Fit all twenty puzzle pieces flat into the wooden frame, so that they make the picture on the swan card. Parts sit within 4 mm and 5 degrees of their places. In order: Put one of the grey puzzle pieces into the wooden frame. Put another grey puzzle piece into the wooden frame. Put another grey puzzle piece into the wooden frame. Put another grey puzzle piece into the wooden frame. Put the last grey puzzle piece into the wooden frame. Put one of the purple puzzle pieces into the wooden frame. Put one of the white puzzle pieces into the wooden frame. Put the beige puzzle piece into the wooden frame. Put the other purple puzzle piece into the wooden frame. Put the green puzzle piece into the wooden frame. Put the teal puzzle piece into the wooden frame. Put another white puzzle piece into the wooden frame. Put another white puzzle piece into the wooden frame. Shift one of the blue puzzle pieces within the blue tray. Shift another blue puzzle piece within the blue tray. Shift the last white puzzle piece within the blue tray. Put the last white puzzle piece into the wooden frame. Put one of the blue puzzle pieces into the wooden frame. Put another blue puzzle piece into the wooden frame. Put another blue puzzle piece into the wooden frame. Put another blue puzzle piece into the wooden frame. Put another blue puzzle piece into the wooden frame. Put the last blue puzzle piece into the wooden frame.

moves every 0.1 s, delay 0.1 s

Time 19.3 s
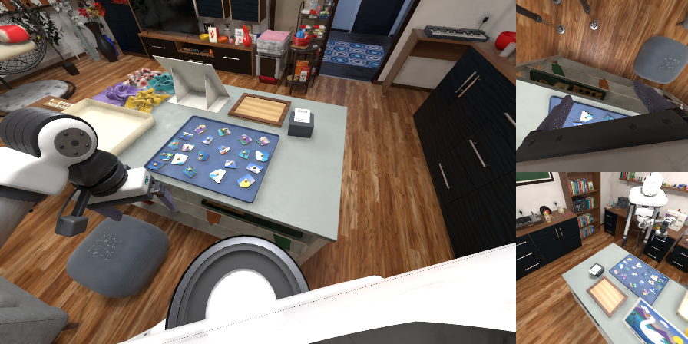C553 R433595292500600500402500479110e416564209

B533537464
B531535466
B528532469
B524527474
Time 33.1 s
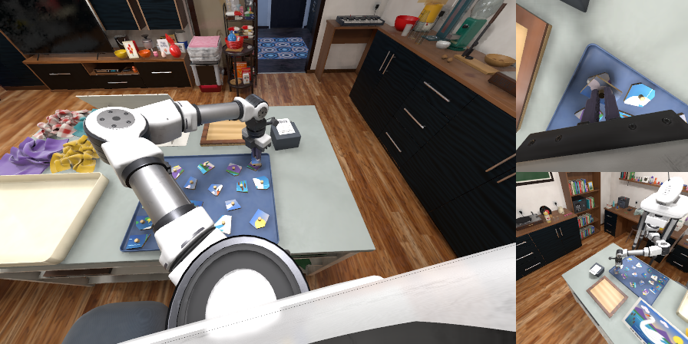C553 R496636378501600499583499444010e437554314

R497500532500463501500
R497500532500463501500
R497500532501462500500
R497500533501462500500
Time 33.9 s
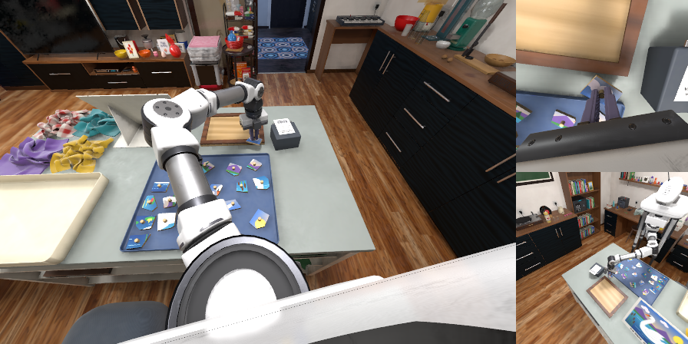C553 R493636404500600499589500546010e451558326

R497500536501472500500
R497500530500484500500
R498501521
R498500511
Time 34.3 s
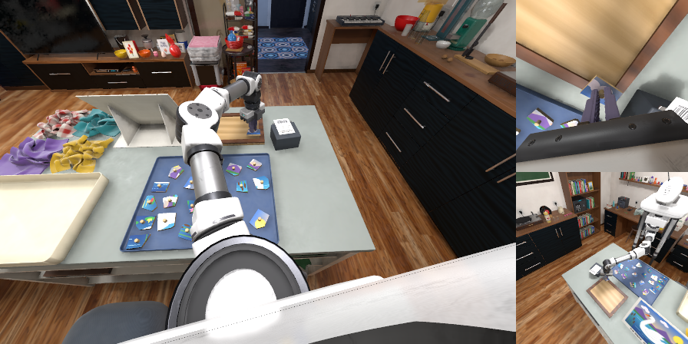C553 R492636419501600499568500573010e466564334

hold
hold
hold
R498505501
R497511502
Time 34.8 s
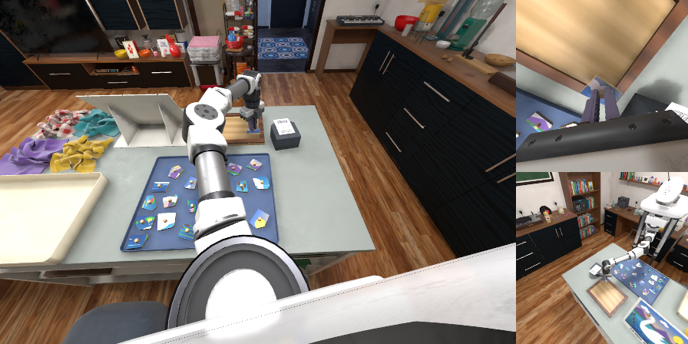C553 R491636420500600500569500573010e467565334

R498514501
R499513500
R500508500
hold
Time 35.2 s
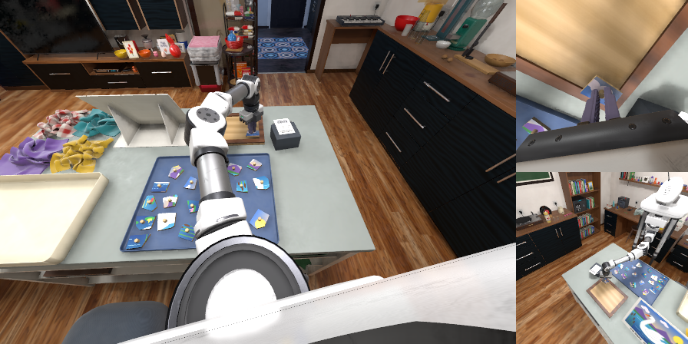C553 R490641420500600500569500573010e467568334

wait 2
R500500500
R500502500
R500503499
R500503500
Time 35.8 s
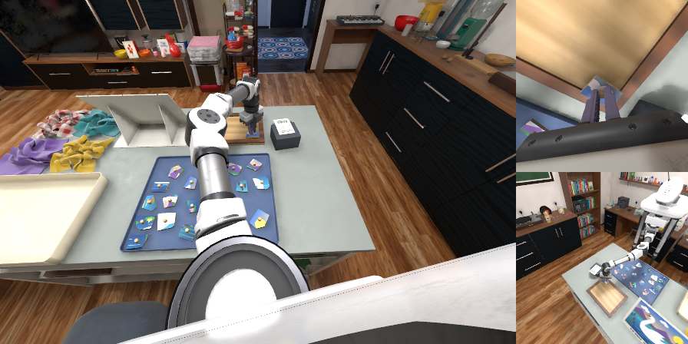C553 R491642420500600500569500572010e467568335

R500503500
R500503500
R500503500
R501504499
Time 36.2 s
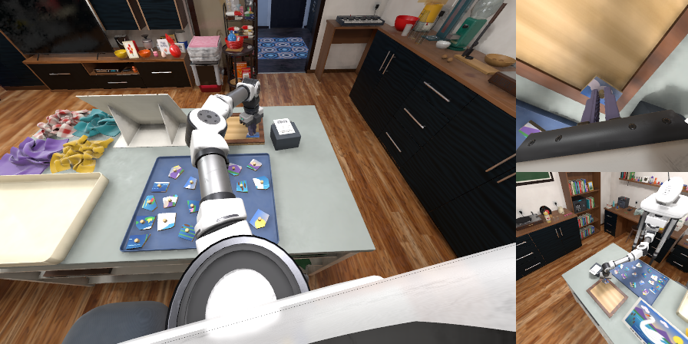C553 R490643420500600500569500573010e467569335

R501504499
R501503499
R500502500
R500502500
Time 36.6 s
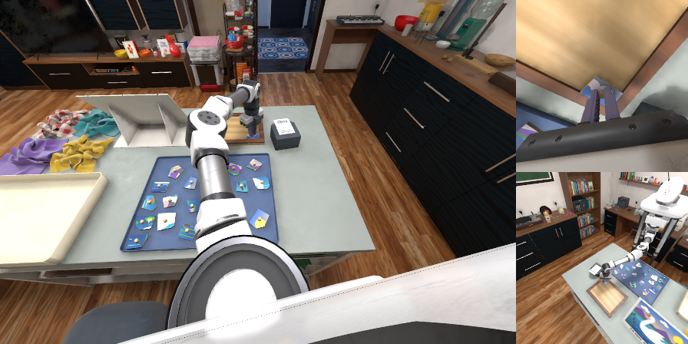C553 R491645420500600500569500573010e467569335

hold
hold
R501500499
R501500499500500500515
R501500500500500500509
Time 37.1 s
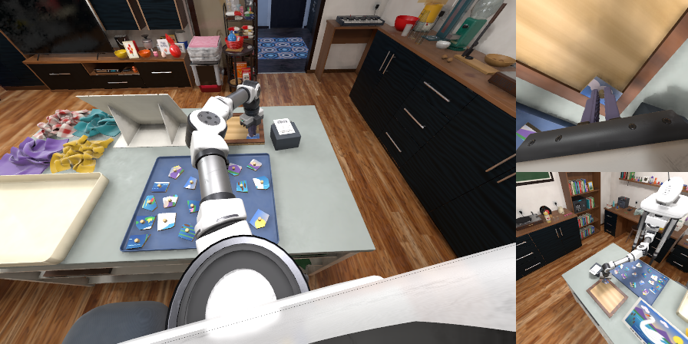C553 R491645420500600500569500573010e467569334

hold
hold
hold
hold
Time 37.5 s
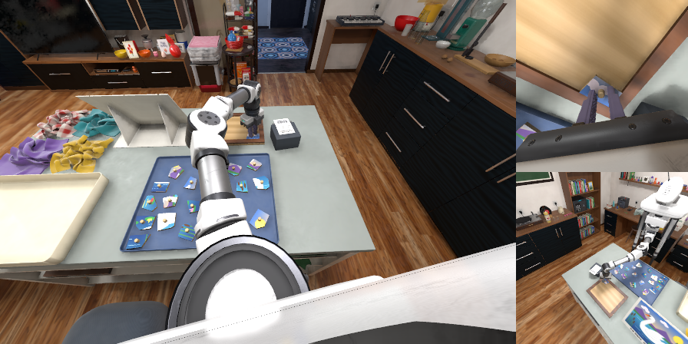C553 R491645420500600500569500573019e467569335

R499498500
R499491499
R498483495500501500500
R491480481500507500500
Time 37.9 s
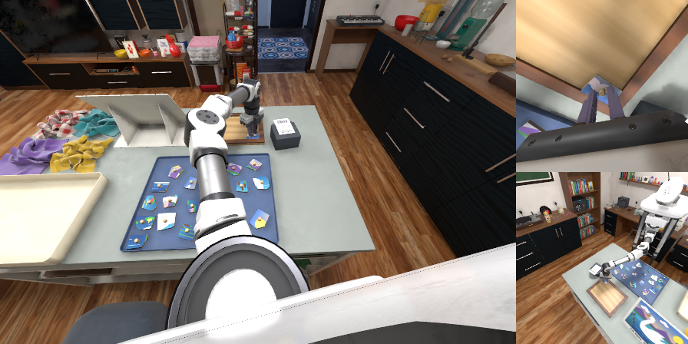C553 R491641419500600500569500572019e465567334

R483482466500516500504
R478489455500526500500
R476495450500534500500
R476499449500537500500
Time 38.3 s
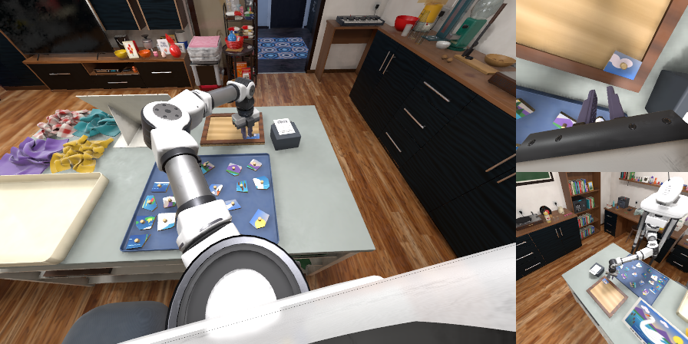C553 R482636401500600501590500543019e445557322

R476500448499538500503
R475500448499538500500
R476500448499538499500
R476500449499539500500
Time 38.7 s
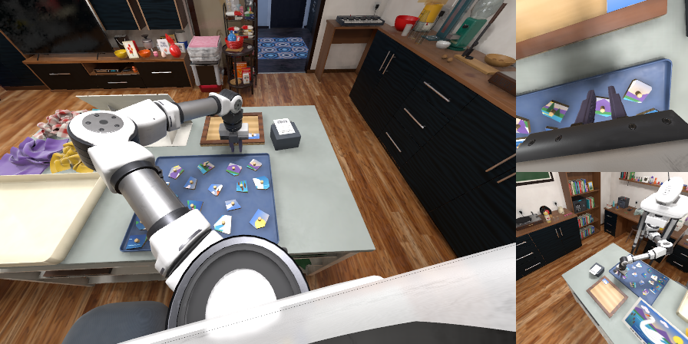C553 R472636378500600501599500488022e428553304

R476500449499539500500
R475500448499538500505
R475501449499536500500
R478502454500530500500
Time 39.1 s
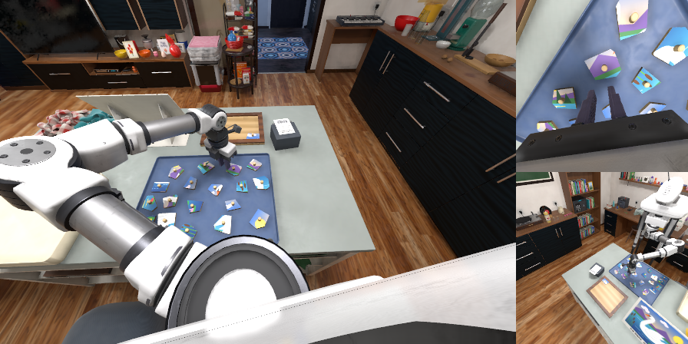C553 R462636356500600500577500437027e416550284

R482504460500521500497
R487507472499511500500
R491508483
R496505492499500500507
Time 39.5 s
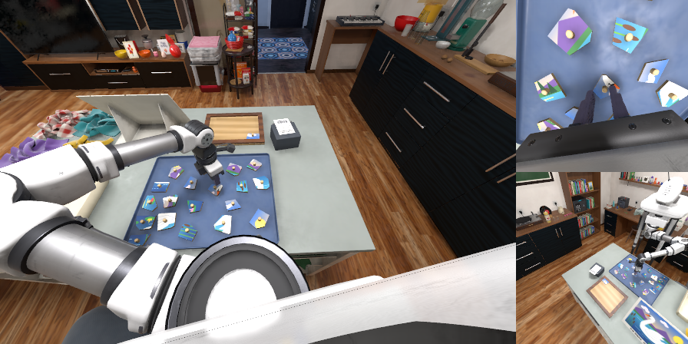C553 R456639343500600500563500422024e412550271

R499502497500500500500
hold
hold
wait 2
R499505500
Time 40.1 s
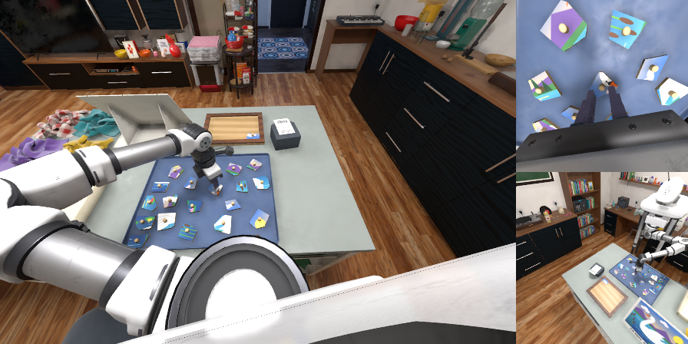C553 R456639342500600500563500422024e411550270

R499511500
R499515500
R499516500
R499512500
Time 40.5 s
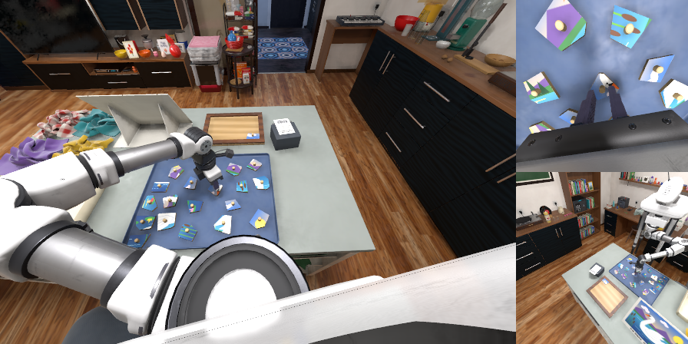C553 R455644342500600500563500422024e411553271

R500508500500500500476
R500504500
hold
R500500500
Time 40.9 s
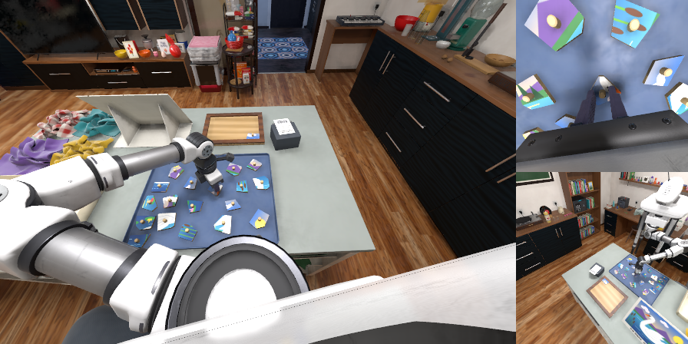C553 R455647342500600500563500422024e411555272

hold
hold
R500499500
R500491501
R501482504500499500500
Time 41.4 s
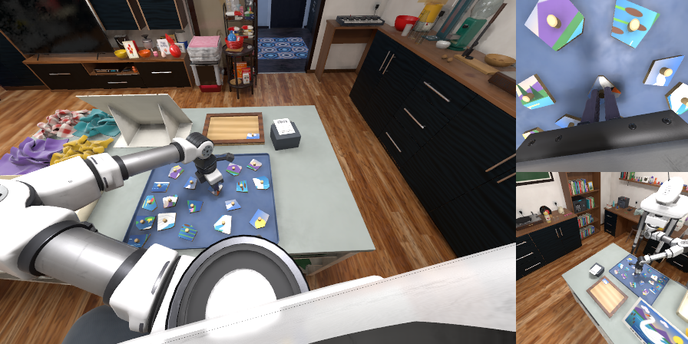C553 R455647342500600500563500422010e411554272

R505477516500492500500
R509476531500483500500
R512484541499473500500
R514493544500466500500
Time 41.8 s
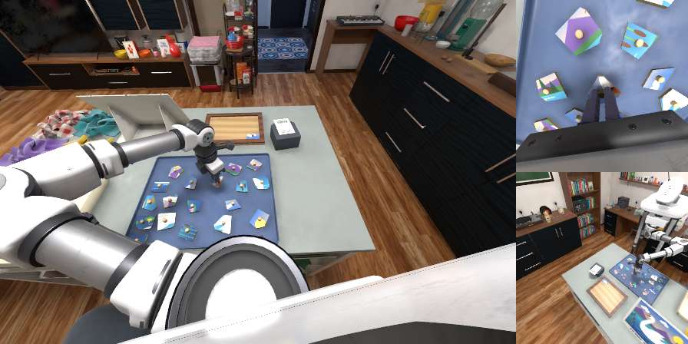C553 R458637352500600500576500435010e415550281

R514499545501462500500
R513500544501461500500
R513500544500462500500
R513500544500462500500
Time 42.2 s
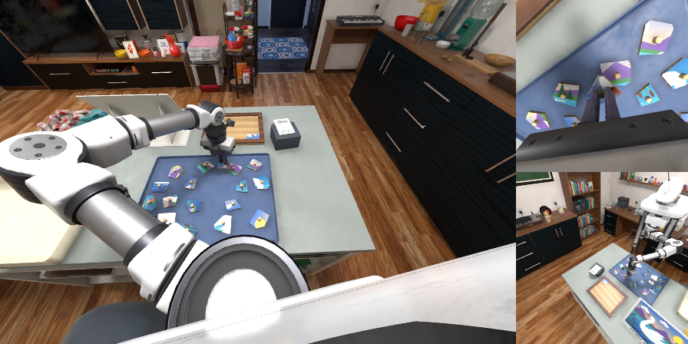C553 R463636371500600500599500487010e424552298

R513500544501462500500
R513500545501461501500
R513500545500461501500
R514500544500462500500
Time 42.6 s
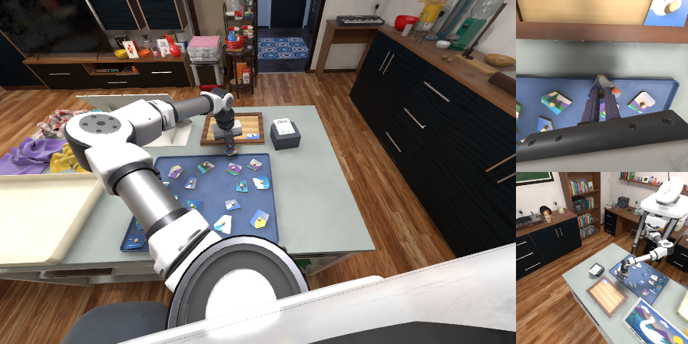C553 R469636391500600500590500544010e436555314

R513501544501462500500
R513502545501463501500
R512505544501469501500
R512508540501477500500
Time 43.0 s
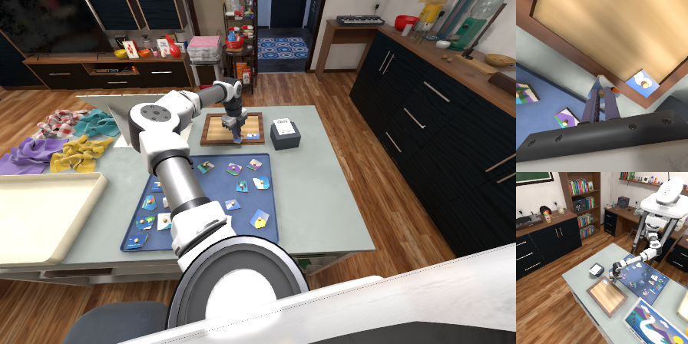C553 R475637410500600499553500585010e453561328

R507512527501488500500
R503514514
R500509505
R500503501500500501500
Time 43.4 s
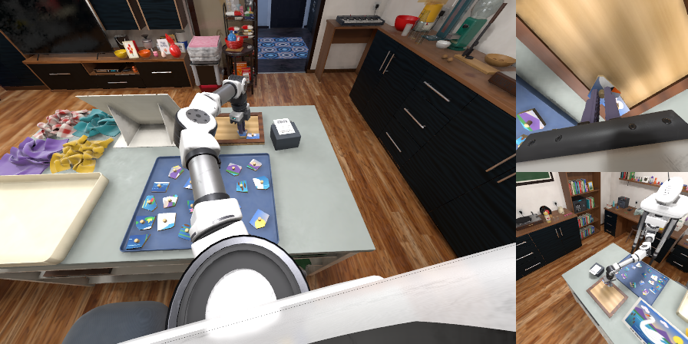C553 R478641420500600500539500592010e463568333

hold
hold
hold
R499501500
hold
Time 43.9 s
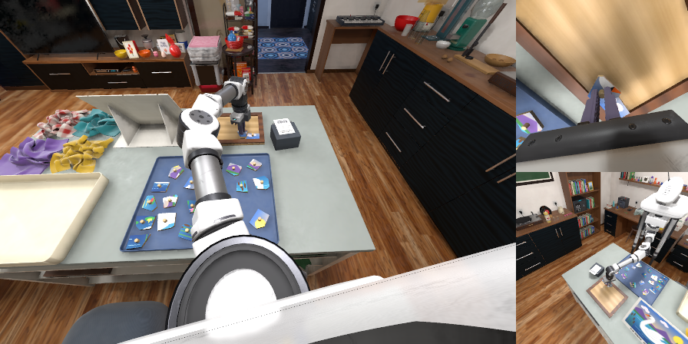C553 R478642420499600500539500592010e463568333

R500502500
R500503500
R500504500
R500503500
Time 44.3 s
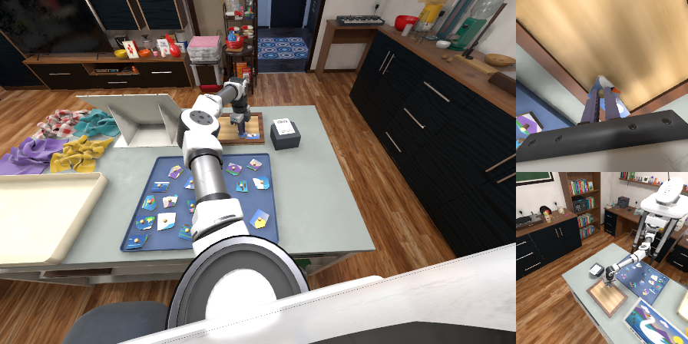C553 R478643421500600500539500592010e463568333

R501503499
R501504499
R500504499
R500503499
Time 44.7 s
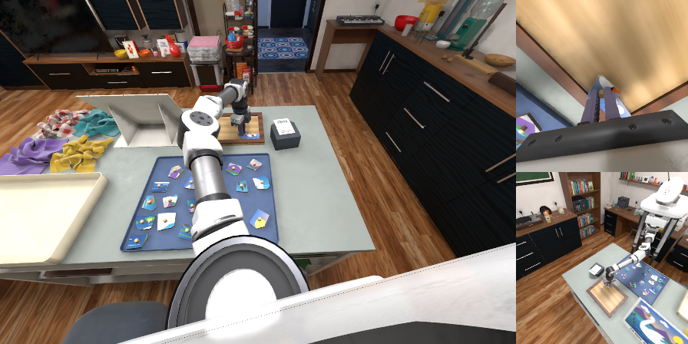C553 R478644420500600500539500592010e463569333

hold
hold
hold
R501500500
R501500500500500499515
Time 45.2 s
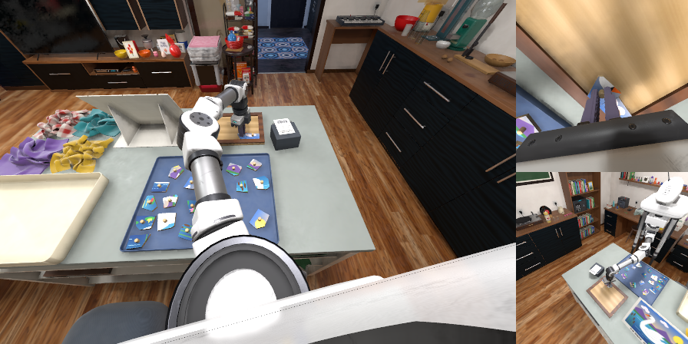C553 R478645420500600500539500592010e463569333

R501500500500500500509
R500500500500500500500
hold
hold
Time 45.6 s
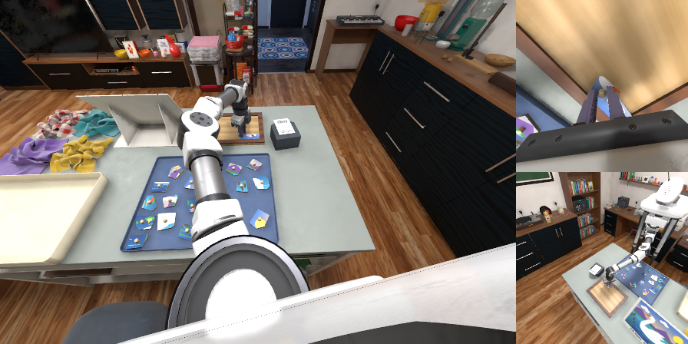C553 R478645420500600500539500592019e463569333

hold
R500499500
R500491498
R500483494500501500500
R499480478500505500500
